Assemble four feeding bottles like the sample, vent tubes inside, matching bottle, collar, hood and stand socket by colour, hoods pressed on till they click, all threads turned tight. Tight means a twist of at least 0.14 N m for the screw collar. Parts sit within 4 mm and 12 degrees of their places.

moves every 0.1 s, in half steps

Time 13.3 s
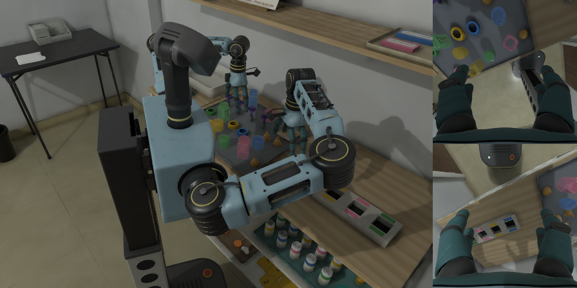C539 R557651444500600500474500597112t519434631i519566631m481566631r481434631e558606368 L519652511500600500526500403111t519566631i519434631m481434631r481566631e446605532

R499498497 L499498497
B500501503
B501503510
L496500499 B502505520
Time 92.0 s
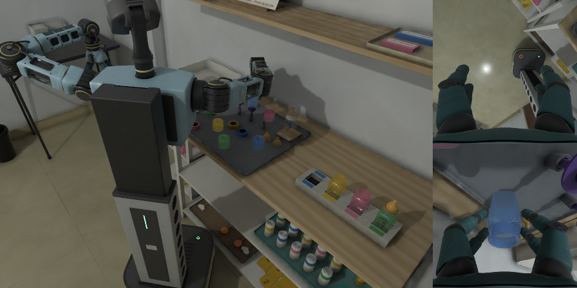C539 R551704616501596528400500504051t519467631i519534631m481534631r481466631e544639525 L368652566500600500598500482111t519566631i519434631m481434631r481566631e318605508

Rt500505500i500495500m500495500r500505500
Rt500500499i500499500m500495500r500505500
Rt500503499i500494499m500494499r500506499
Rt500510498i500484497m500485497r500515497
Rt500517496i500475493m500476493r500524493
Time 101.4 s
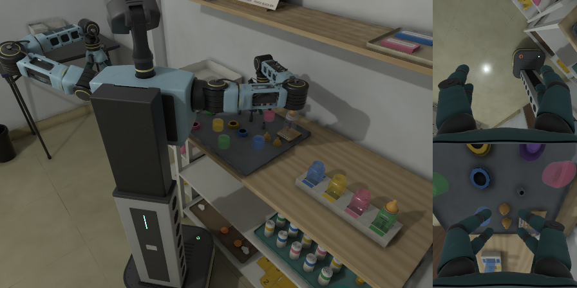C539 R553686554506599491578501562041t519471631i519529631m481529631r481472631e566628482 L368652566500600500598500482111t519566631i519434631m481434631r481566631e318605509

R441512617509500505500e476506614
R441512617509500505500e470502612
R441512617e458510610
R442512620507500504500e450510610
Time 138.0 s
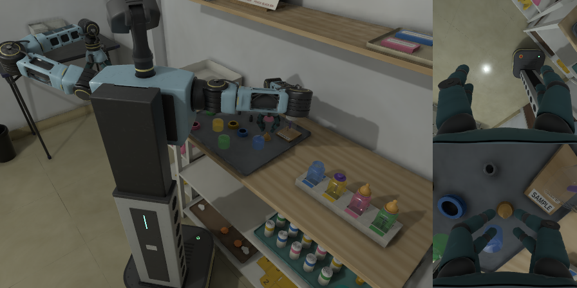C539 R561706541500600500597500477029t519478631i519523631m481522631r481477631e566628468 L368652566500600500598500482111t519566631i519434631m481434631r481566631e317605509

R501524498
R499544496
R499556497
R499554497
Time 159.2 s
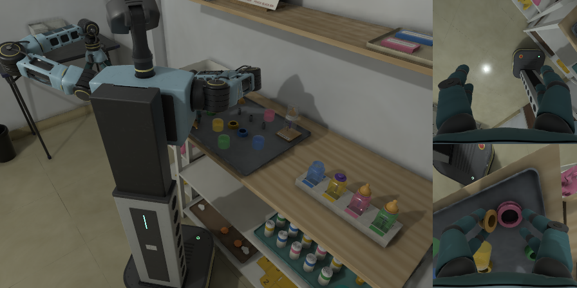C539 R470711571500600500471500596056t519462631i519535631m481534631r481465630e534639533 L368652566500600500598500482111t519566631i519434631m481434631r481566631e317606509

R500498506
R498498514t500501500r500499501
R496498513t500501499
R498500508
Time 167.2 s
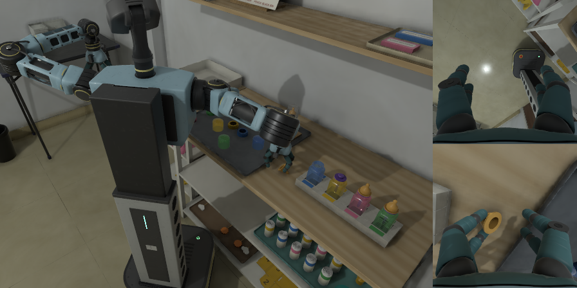C539 R564715485500600500410500543055t519464631i519536631m481536631r481464632e542622423 L368651565500600500598500482111t519566631i519434631m481434631r481566631e317606509

R511500491
R516500490r500499499
R516500488
R516500490t500499499
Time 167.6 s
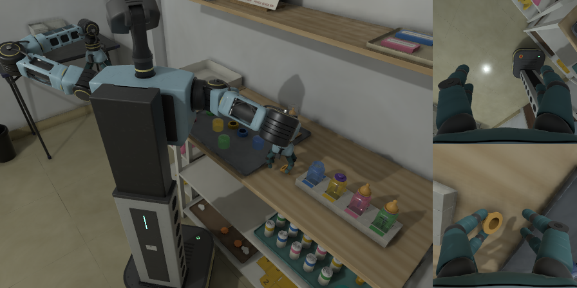C539 R567715484500600500410500543055t519464632i519536631m481536631r481465631e542622422 L368651565500600500598500482111t519566631i519434631m481434631r481566631e317606509

R516500490
hold
hold
Rr500500501
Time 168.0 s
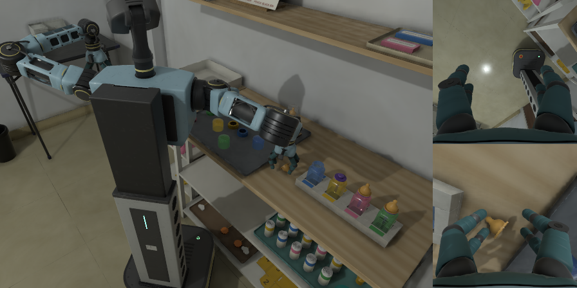C539 R569715483500600500410500543056t519463631i519536631m481536631r481463631e541622422 L368651565500600500598500482111t519566631i519434631m481434631r481566631e317606509

Rt500501500
Rr500501500
hold
hold
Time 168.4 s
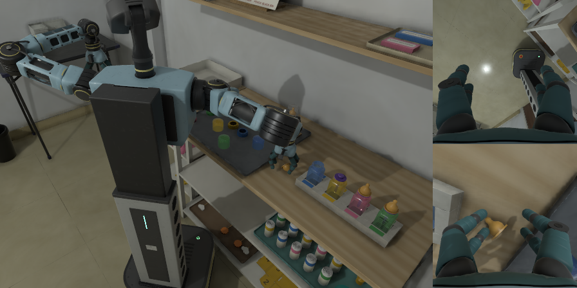C539 R569715483500600500410500543055t519464631i519536631m481536631r481464631e541622422 L368651565500600500598500482111t519566631i519434631m481434631r481566631e317606509

hold
hold
hold
R498498499
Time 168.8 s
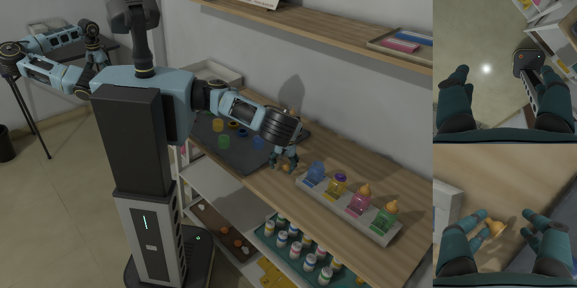C539 R569715483500600500410500543055t519464631i519536631m481536631r481464631e541622422 L368651565500600500598500482111t519566631i519434631m481434631r481566631e317606509

hold
R498496499
R500496500
R500494500
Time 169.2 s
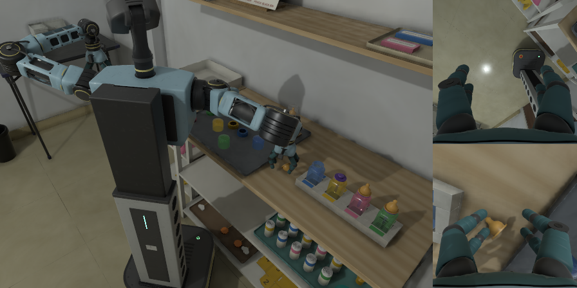C539 R569714483500600500410500543055t519464631i519536631m481536631r481464631e541621422 L368651565500600500598500482111t519566631i519434631m481434631r481566631e317606509

hold
R500494500
hold
R498494499
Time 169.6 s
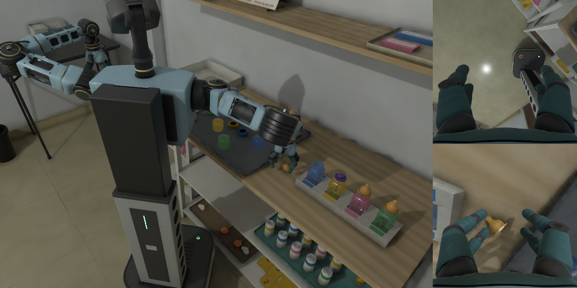C539 R569714483500600500410500543055t519464631i519536631m481536631r481464631e541621422 L368651565500600500598500482111t519566631i519434631m481434631r481566631e317606509

R498494499
R498492499
R500492500
R501492498
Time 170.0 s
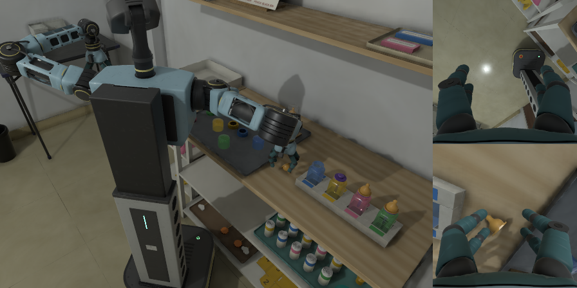C539 R568712483500600500410500543055t519464631i519536631m481536631r481464631e541621422 L368651565500600500598500482111t519566631i519434631m481434631r481566631e317606509

R501492498e495504496
R501490498
R500490500
R500488500
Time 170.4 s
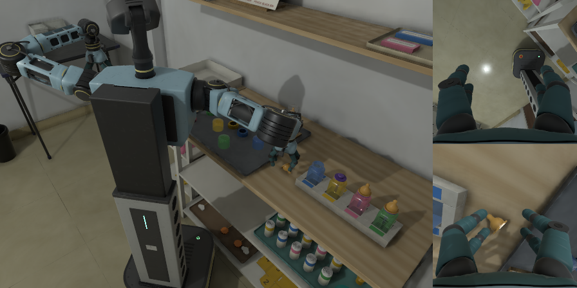C539 R569711483500600500410500543055t519464631i519536631m481536631r481464631e540621421 L368651565500600500598500482111t519566631i519434631m481434631r481566631e317606509

R500490500500502500500i500499500m500499500r500501500
R498488499499512502500t500505500i500493500m500493500r500507500
R498488499497524501500t500501500i500499500m500499500r500501500
R500488500497536501500t500506499i500491499m500491499r500509499
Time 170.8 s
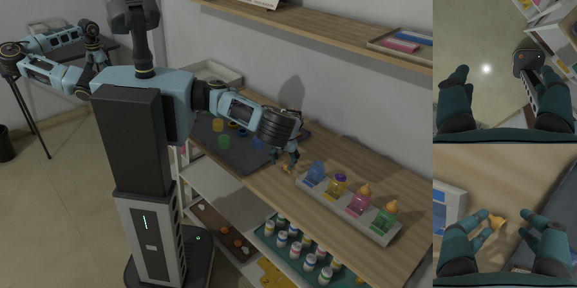C539 R568709483499600499414500551050t519467631i519533631m481533631r481467631e539620421 L368651565500600500598500482111t519566631i519434631m481434631r481566631e317606509

R502488501497542501500t500499500i500502500m500501500r500498500e499506497
R504488499497546503500m500502500e502508501
R504488499497548503500e502508501
R505488497497548503500e503504503
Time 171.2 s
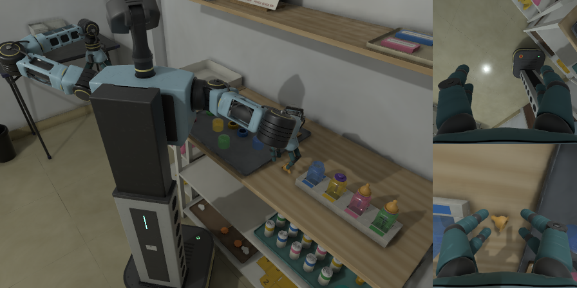C539 R569707483498600498431500572051t519466631i519534631m481533631r481466631e539621421 L368651565500600500598500482111t519566631i519434631m481434631r481566631e317605509

R507490498497548503500r500499500e502504501
R509490499497548503500e502508501
R511490499497548503500
R509492499499548504500
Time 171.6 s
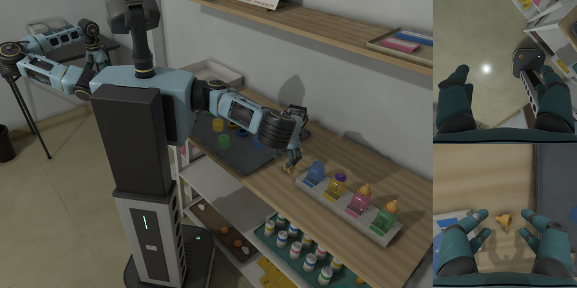C539 R571705482495600497455500589052t519466631i519534631m481534631r481466631e540622421 L368651565500600500598500482111t519566631i519434631m481434631r481566631e317606509

R509494497499548504500
R509496497499548504500
R511496497499548504500
R511496497498548506500e502510501
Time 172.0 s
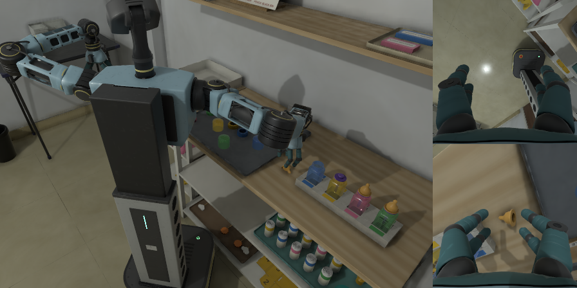C539 R572704482492600498482500598052t519466631i519534631m481534631r481466631e540623421 L368651565500600500598500482111t519566631i519434631m481434631r481566631e317606509

R509498497501548504500
R509498497501548504500
R509498499501546504500
R509498497501546504500
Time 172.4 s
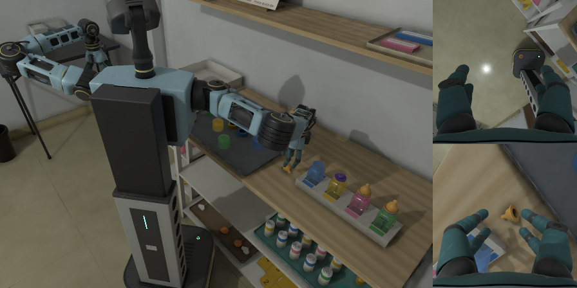C539 R574704482489599501510500599052t519466631i519534631m481534631r481466631e540624421 L368651565500600500598500482111t519566631i519434631m481434631r481566631e317606509

R507498498501548504500
R508498496501548504500e494510494
R505498497501548504500
R506498496501548504500
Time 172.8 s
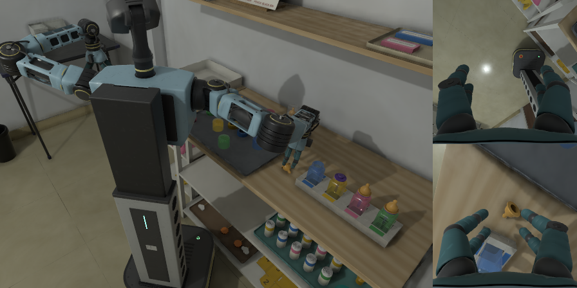C539 R575704482487599505538500592052t519466631i519534631m481534631r481466631e539625421 L368651565500600500598500482111t519566631i519434631m481434631r481566631e317605509

R505500497501548503500
R505500497503548503500
R503498497503548503500
R503498497503548503500
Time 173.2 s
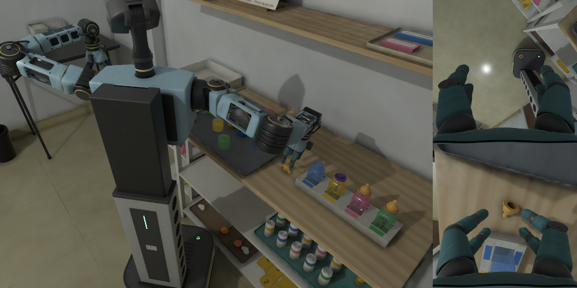C539 R576704481487599510563500577052t519466631i519534631m481534631r481466631e538625419 L368651565500600500598500482111t519566631i519434631m481434631r481566631e317605509

R503498497503548503500e487506489
R503500499503546503500
R503500499503546503500e491486495
R501500498504548501500e491468495
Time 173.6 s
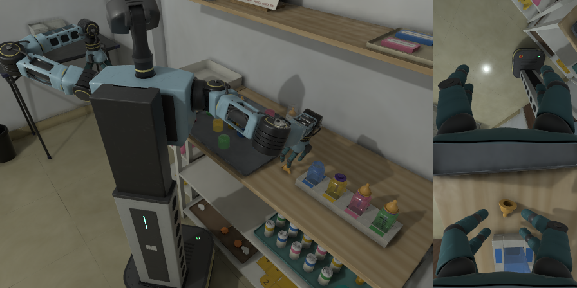C539 R577704481489598516582500557052t519466631i519534631m481534631r481466631e536625418 L368651565500600500598500482111t519566631i519434631m481434631r481566631e317606509

R501498498504546501500e496454501
R499498497504532501500
hold
hold
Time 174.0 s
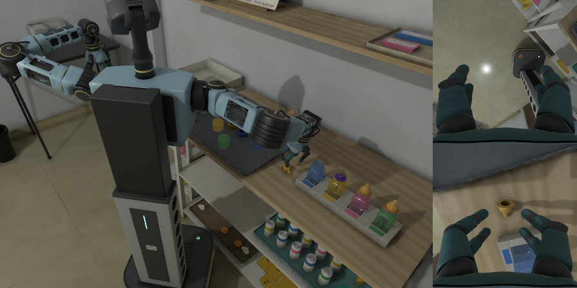C539 R577703481491598519591500541052t519466631i519534631m481534631r481466631e535620418 L368651565500600500598500482111t519566631i519434631m481434631r481566631e317606509

R500500500
hold
R500502500
R500514500
R502530501500502500500
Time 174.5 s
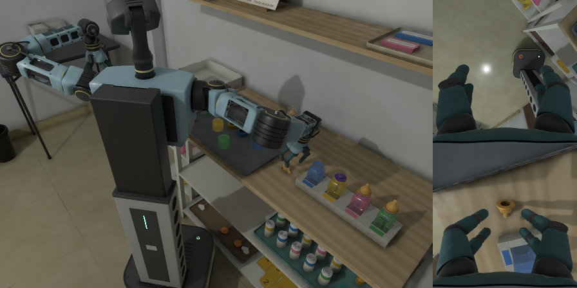C539 R577705481491598519591500541052t519466631i519534631m481534631r481466631e535620418 L368651565500600500598500482111t519566631i519434631m481434631r481566631e317606509

R502552501
R500566500
R500566500
R498554499
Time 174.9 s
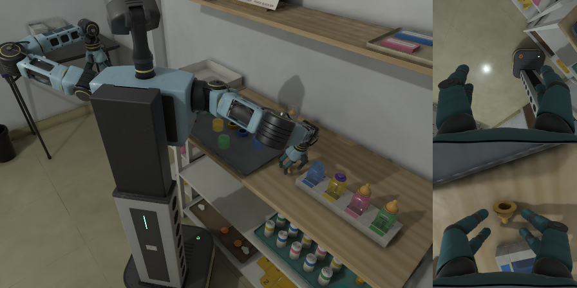C539 R577715481491598519591500540052t519466631i519534631m481534631r481466631e539622420 L368651565500600500598500482111t519566631i519434631m481434631r481566631e317606509

R499534497
R499518497
hold
R500502500
